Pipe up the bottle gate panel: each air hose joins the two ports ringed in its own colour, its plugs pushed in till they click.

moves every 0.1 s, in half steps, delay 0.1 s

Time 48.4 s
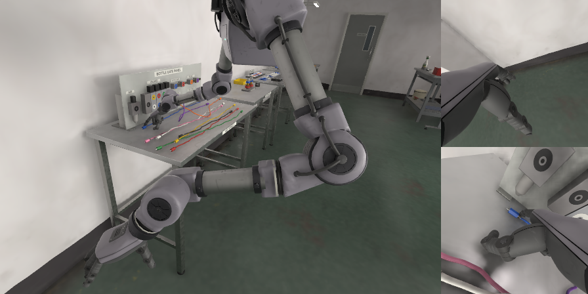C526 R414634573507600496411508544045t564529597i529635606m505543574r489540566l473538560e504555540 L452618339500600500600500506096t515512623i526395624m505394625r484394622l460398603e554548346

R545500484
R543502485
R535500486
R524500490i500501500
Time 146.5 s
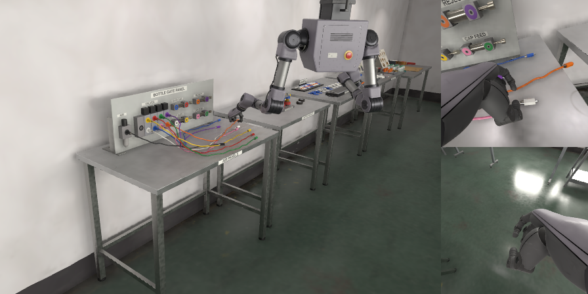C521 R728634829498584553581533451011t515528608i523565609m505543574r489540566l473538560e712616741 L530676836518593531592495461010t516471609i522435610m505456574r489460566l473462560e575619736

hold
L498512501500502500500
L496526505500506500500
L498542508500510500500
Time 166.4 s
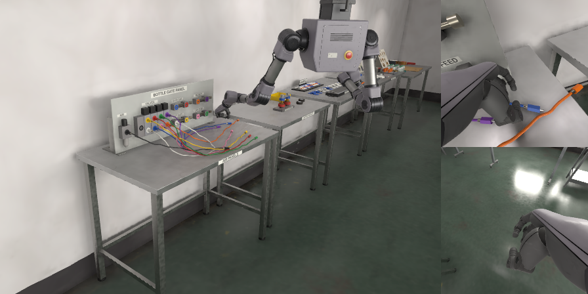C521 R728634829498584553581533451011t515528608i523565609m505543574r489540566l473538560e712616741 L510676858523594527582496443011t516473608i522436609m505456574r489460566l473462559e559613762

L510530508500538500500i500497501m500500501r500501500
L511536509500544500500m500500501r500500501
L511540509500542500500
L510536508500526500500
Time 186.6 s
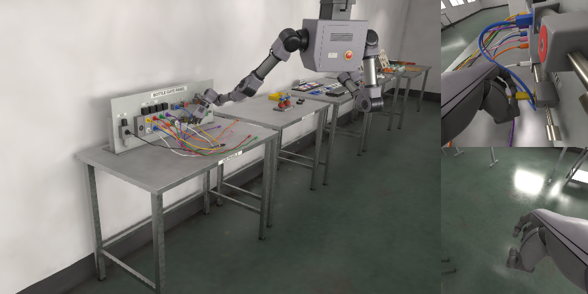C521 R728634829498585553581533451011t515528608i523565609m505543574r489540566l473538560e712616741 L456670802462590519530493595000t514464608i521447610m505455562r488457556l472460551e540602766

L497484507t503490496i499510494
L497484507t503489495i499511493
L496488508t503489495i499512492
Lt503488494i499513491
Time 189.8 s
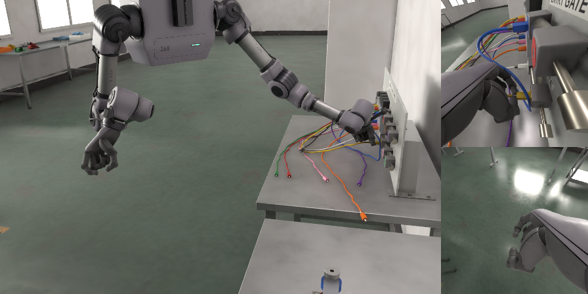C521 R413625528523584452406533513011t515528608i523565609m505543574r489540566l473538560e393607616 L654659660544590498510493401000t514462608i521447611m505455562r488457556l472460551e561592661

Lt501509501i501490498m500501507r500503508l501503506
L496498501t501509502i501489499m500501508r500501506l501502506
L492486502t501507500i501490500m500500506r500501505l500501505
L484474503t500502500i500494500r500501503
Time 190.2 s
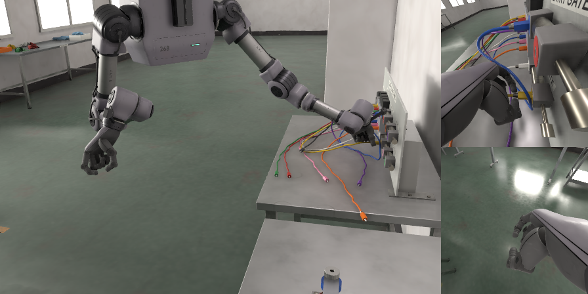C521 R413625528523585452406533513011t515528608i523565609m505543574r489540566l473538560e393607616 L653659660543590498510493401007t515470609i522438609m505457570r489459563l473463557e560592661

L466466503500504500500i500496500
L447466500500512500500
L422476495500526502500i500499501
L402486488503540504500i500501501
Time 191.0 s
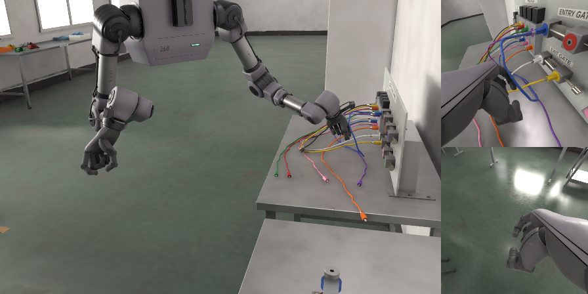C521 R413625528523585452406533513011t515528608i523565609m505543574r489540566l473538560e393607616 L625650657540591485474495403012t515472609i523433610m505457574r489460566l473463559e540599694

L412510478503554504500
L414512478502554502500i500501500
L414514478502554502500
L414516478500552502500
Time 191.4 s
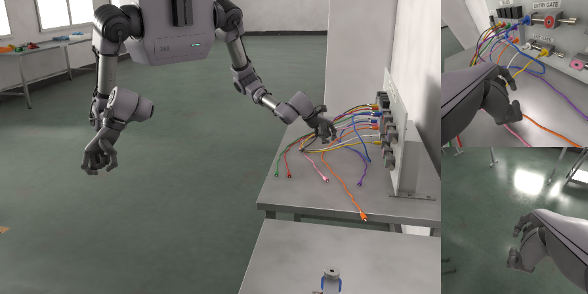C521 R413625528523585452406533513011t515528608i523565609m505543574r489540566l473538560e393607616 L606652651529592473439496421011t515472609i523435610m505457574r489460566l473463559e524598707

L416518476500552502500
L413522474500552502500
L411528472502552502500
L409534471502552502500
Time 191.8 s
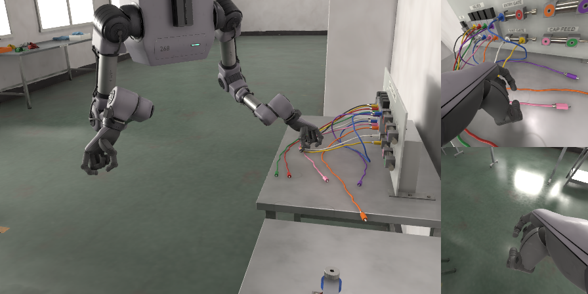C521 R413625528523585452406533513011t515528608i523565609m505543574r489540566l473538560e393607616 L587656646516593466414497450010t515472609i522435610m505457574r489460566l473463559e507596713

L415538472501546504500
L428540477501536504500
L452532485500524502500
L472524491498514500500
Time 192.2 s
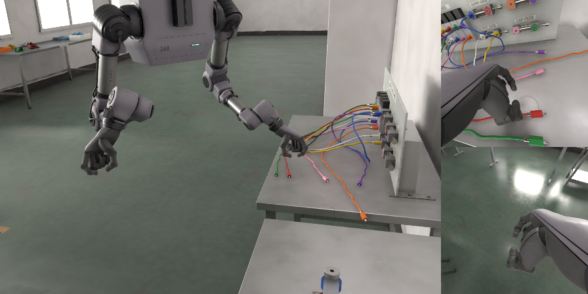C521 R413625528523585452406533513011t515528608i523565609m505543574r489540566l473538560e393607616 L569664640503594465402496480010t515472609i522435610m505457574r489460566l473463559e491596711

L487512496498506500500
hold
hold
hold
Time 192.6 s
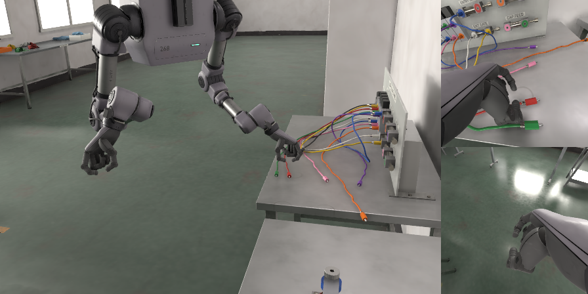C521 R413625528523584452406533513011t515528608i523565609m505543574r489540566l473538560e393607616 L565667639501593464401496486010t515472609i522436610m505457574r489460566l473463559e487595710

hold
L502512498
L501526494
L502542487500498500500
L501554485500496500500
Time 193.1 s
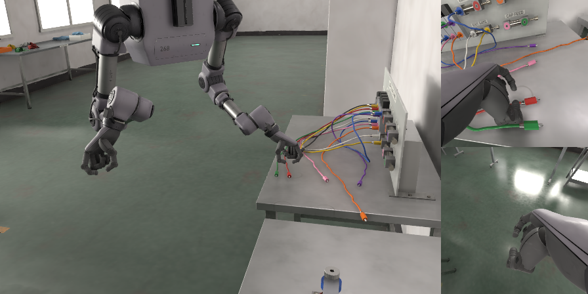C521 R413625528523584452406533513011t515528608i523565609m505543574r489540566l473538560e393607616 L565669638501593464401496486010t515472609i522435610m505457574r489460566l473463559e488596709

L500548488
L499536494
L500520498
hold
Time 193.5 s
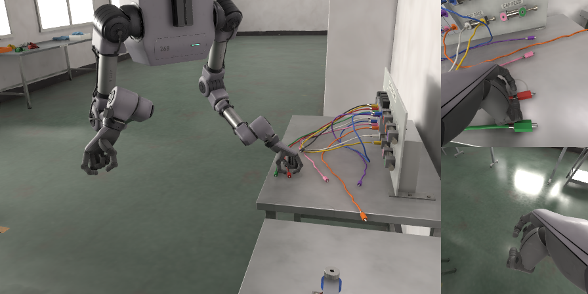C521 R413625528523584452406533513011t515528608i523565609m505543574r489540566l473538560e393607616 L565679636501593465401496485010t515472609i522436610m505457574r489460566l473463559e488600703

hold
Li500502500
Lt500496501i500505500
hold
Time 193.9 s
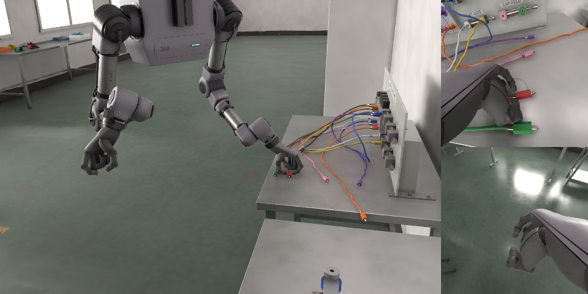C521 R413625528523585452406533513011t515528608i523565609m505543574r489540566l473538560e393607616 L565680636501593464401496485009t516471608i522437609m505457574r489460566l473463559e488600703

Li500505500
Li500505500
Lt499498501i499505500
Lt499498501i499505500
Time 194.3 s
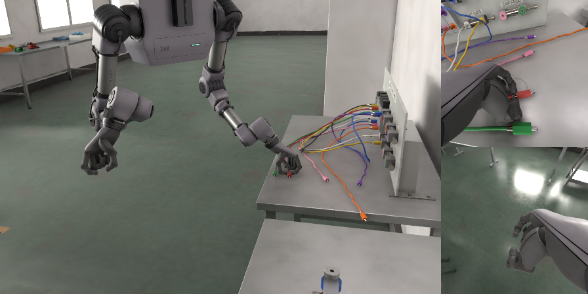C521 R413625528523585452406533513011t515528608i523565609m505543574r489540566l473538560e393607616 L565680636501593464401496485002t516468608i522444609m505457574r489460566l473463559e488600702

Lt499497501i499505500
Lt499501501i500501500
Lt500497499i500503498m500500499r500500499l500500499
Lt500491497i499508495m500500497r500500497l500500498
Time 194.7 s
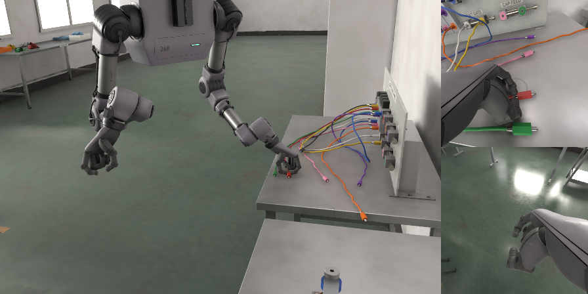C521 R413625528523584452406533513011t515528608i523565609m505543574r489540566l473538560e393607616 L565680636501593464401496485000t516467608i521447610m505457574r489460566l473463559e488600702

Lt501488495i499511493l500500497
Lm500500497r500500497
Lm500500497r500500497l500500498
L498500502m500500497l500500498
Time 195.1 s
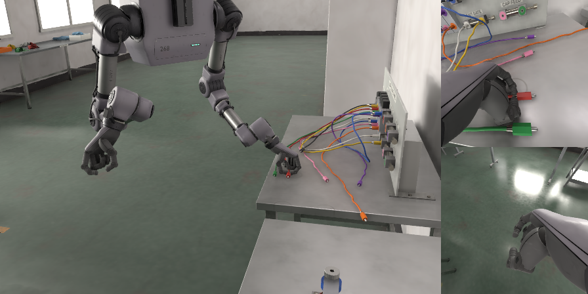C521 R413625528523584452406533513011t515528608i523565609m505543574r489540566l473538560e393607616 L565680636501593464401496485000t515465607i521448609m505457571r489460562l473463556e488600702

L500484502500498500500m500500497r500500497l500500498
L503464506500496500500
L508442511498486498500t502493498i500508496m500500497r500499497l500499498
L518426517498474498500t502496499i500505497m500500497l500499498
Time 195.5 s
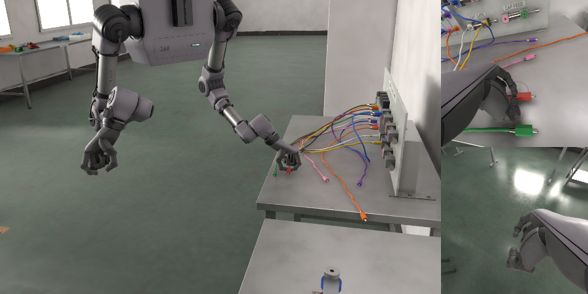C521 R413625528523584452406533513011t515528608i523565609m505543574r489540566l473538560e393607616 L566675636503593464402496482000t515465607i521448609m505457567r489460559l473463554e488599704

L535416522495464497500t502495499i500506497m500500497r500499498l500499498
L552414525495456495500t501493498i499507496m500499498r500499498l500499498
L567420528495450495500t501492497i499509495m500499498r500499499
L574432526495450495500t502490496i499510494r500498499l500499499
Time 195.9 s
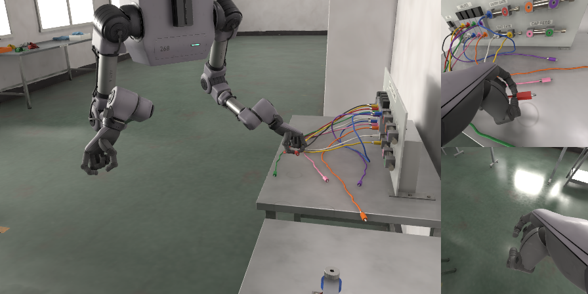C521 R413625528523585452406533513011t515528608i523565609m505543574r489540566l473538560e393607615 L574657642515592463411497455000t515465608i521448610m505456564r488458556l473461552e490597708

L578446526495450495500t502489496i499511493m500499499l500499499
L581454527495450495500t502488495i499512492
L583462527495450495500
L585468526495450495500t503488495
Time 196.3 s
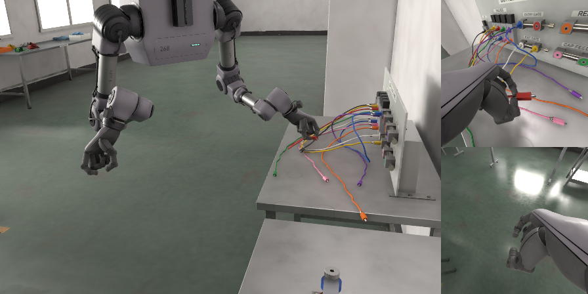C521 R413625528523584452406533513011t515528608i523565609m505543574r489540566l473538560e393607616 L591645648531589467433497426000t514464608i521448610m505455563r488457556l472460550e507598710

L587474526495450495500
L588478526495450495500
L595482528495448495500
L597486528495450495500
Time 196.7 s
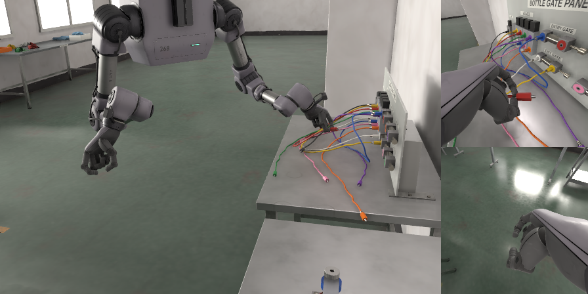C521 R413625528523584452406533513011t515528608i523565609m505543574r489540566l473538560e393607616 L610640654545586477464494407000t514464608i521448610m505455563r488457556l472460550e528597706

L603492529495450495500
L605496528495454497500
L596498524497460496500
L583502519497468496500
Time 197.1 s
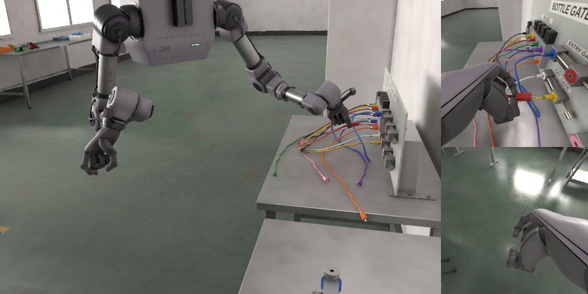C521 R413625528523584452406533513011t515528608i523565609m505543574r489540566l473538560e393607616 L633638661553584491498491400000t514464608i521448610m505455563r488457556l472460550e546595696

L557504511498482498500
L534502506500494500500
L517502503t503490496i499510494
Lt502494498i499507496
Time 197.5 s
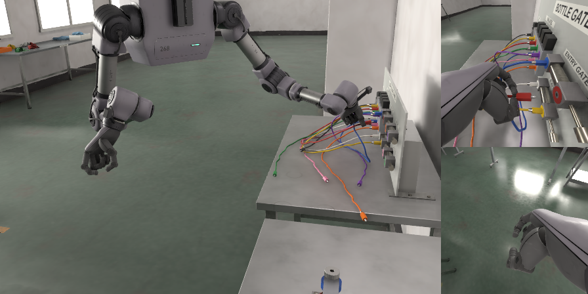C521 R413625528523584452406533513011t515528608i523565609m505543574r489540566l473538560e393607616 L644639663554584497510490401000t514464608i521448610m505455563r488457556l472460550e554593687

Lt502495498i499506496
hold
hold
L508498498
L516496497
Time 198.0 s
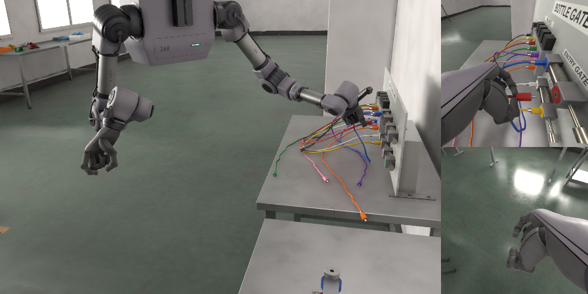C521 R413625528523585452406533513011t515528608i523565609m505543574r489540566l473538560e393607616 L644639663555584497510490401000t514465608i521448610m505455563r488457556l472460550e554593686

L527494495
L533492494
L531492494
L525494493
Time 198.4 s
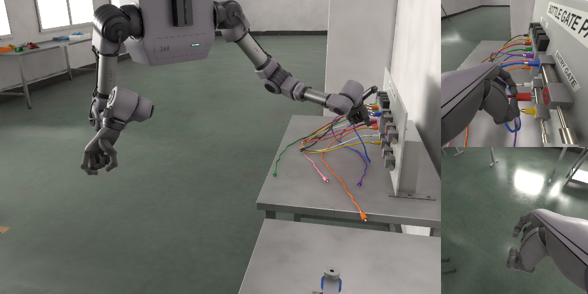C521 R413625528523584452406533513011t515528608i523565609m505543574r489540566l473538560e393607616 L649638662554584497510490401000t514465608i521448610m505455563r488457556l472460550e557593682

L517496495
L509496496
L503490495t503494498i500507496
L501482494500500498500t503492497i499508495
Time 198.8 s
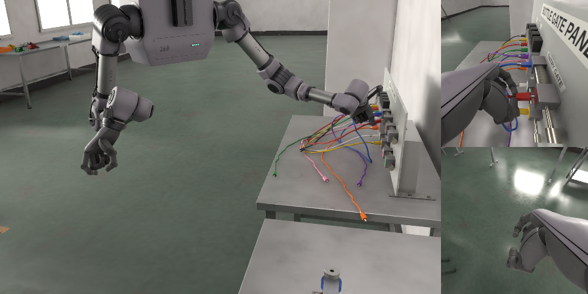C521 R413625528523585452406533513011t515528608i523565609m505543574r489540566l473538560e393607616 L653637662554584497510490401000t513465608i521448610m505455563r488457556l472460550e559592678

L501478494t503491496i499509494
L503478493t503490496i499511494
L505486493t503489495i499512492
Lt503489495i499514491
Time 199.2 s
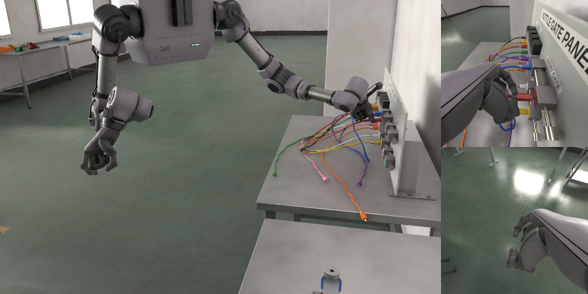C521 R413625529523585452406533513011t515528608i523565609m505543574r489540566l473538560e393607616 L652634661555584497510490401000t514464608i521447611m505455563r488457556l472460550e559592679

hold
hold
hold
L511494494
L515492491
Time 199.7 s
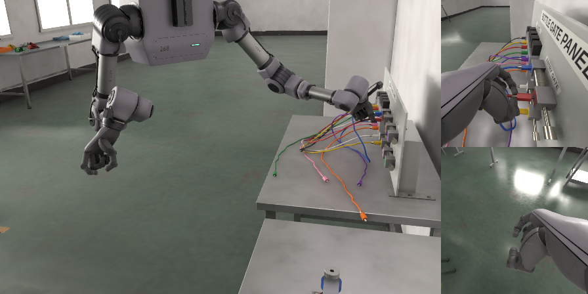C521 R413625529523585452406533513011t515528608i523565609m505543574r489540566l473538560e393607616 L652634661555584497510490401000t514463608i521447611m505455563r488457556l472460550e559591679

L518492488
L522490486
L526488485
L528488484
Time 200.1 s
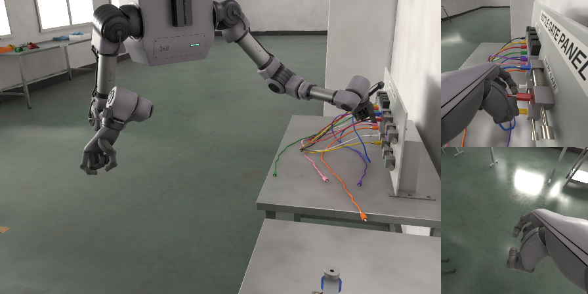C521 R412625529523585452406533513011t515528608i523565609m505543574r489540566l473538560e393607616 L653633660554584498511491401000t513463607i521446611m505455563r488457556l472460550e560591677

L531486484
L535484481
L531486484
L526486485
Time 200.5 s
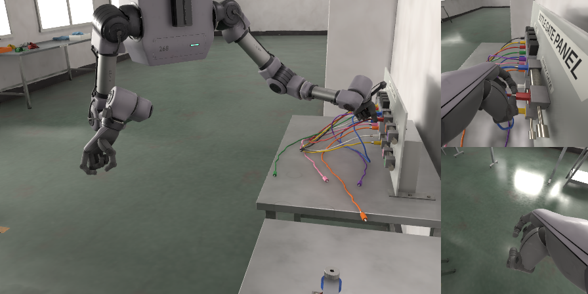C521 R412625529523585452406532513011t515528608i523565609m505543574r489540566l473538560e393607616 L655633660554584498511491401000t512461606i522445611m505455563r488457556l472460550e561591674

L517490491
L506494499
L496498503
L491500506
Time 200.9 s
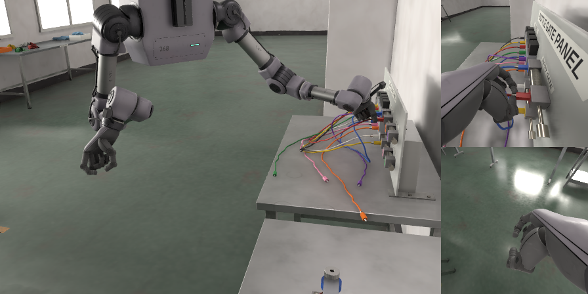C521 R413625529523585452406533513011t515528608i523565609m505543574r489540566l473538560e393607616 L654633660555584497511490401000t513461607i522445611m505455563r488457556l472460550e561591676

L491502504
hold
Lt503488495
hold
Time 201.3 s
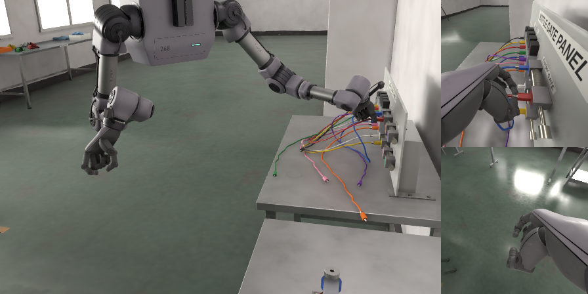C521 R413625528523584452406533513011t515528608i523565609m505543574r489540566l473538560e393607616 L654633660555583497510490401000t514463608i521447612m505455563r488457556l472460550e560591678

Lt503489495
L494502503t503493496i500509492m500501503r500501502l500501502
L496502503t502502499i500497496m500502507r500503506l500501504
Lt501508501i501490498m500501506r500502506l501502508
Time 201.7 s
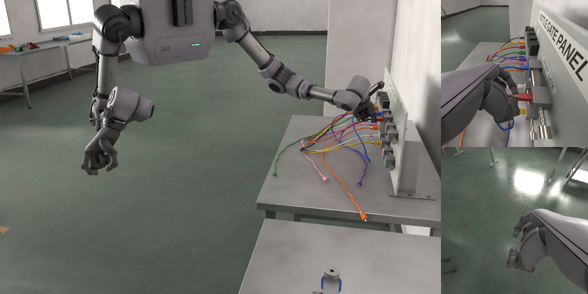C521 R413625528523584452406533513011t515528608i523565609m505543574r489540566l473538560e393607616 L654633660555584497510490401000t514464608i521447611m505456564r488458557l472461552e560591678

L496498501t501508502i501488499m500501508r500502507
L490486502t501507501m500500506r500501506
L482474499t500503499i500497500l500500502
L469466498500504502500t500500499
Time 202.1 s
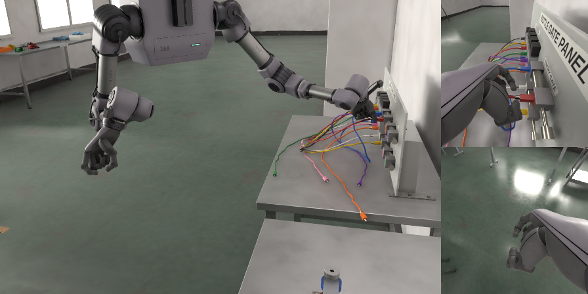C521 R413625528523584452406533513011t515528608i523565609m505543574r489540566l473538560e393607616 L652631661555583497510490401011t516472609i523435609m505457574r489460565l473462559e560591679

L454466493502512502500
L431478481503524504500
L410494468505536505500
L405508461505546507500
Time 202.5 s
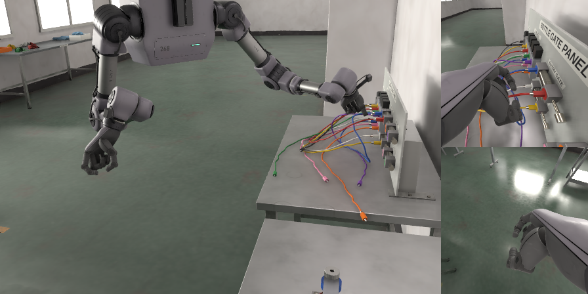C521 R413625528523585452406533513011t515528608i523565609m505543574r489540566l473538560e393607616 L640626657553585492497492400010t515472608i522435609m505457574r489460567l473462560e556590690

L410520456505548507500
L416528453505550507500
L423536452505550507500
L430544453505552507500
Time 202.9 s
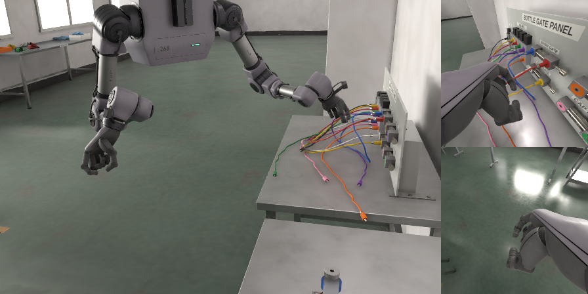C521 R413625528523585452406533513011t515528608i523565609m505543574r489540566l473538560e393607616 L621630647543588478463495407010t515471608i522435609m505457574r489460567l473462560e543596698

L436552455505552507500
L443558458505550505500
L447570459505552507500
L452582462505550507500
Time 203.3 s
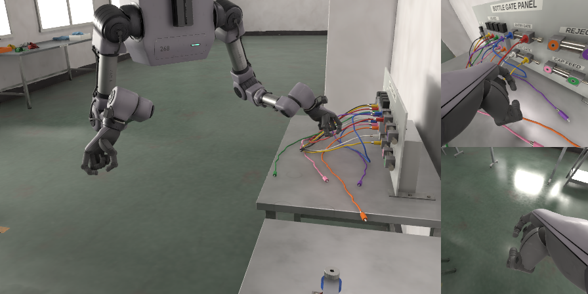C521 R413625528523585452406533513011t515528608i523565609m505543574r489540566l473538560e393607616 L607642637529591469431497427010t515471608i522435609m505457574r489460567l473462560e526602698

L457590466505550505500
L464586472505542505500
L476574482503532506500
L488554490501520504500
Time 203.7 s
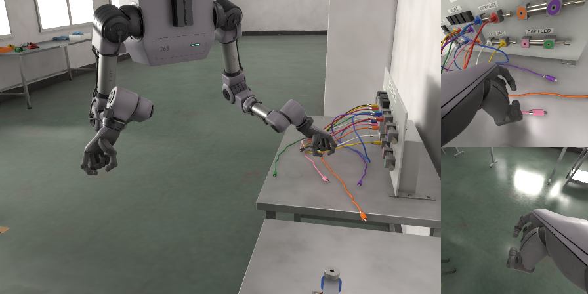C521 R413625528523585452406533513011t515528608i523565609m505543574r489540566l473538560e393607616 L598660630513593467411496454010t515471608i522435609m505457574r489460567l473462560e514605695

L493534495500512502500
L497516496
hold
hold
